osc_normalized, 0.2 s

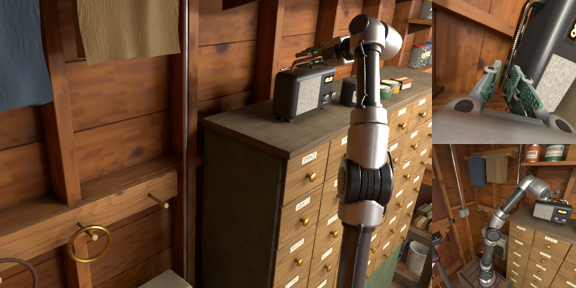R 652 -370 706, 94 -7 -34, -34 -2 -94, 22. Camera -9 678 924, 65 -65 -39, -70 -71 3

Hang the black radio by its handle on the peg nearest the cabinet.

[0.071, -0.005, -0.029, 0.000, 0.000, 0.000, 0.61]
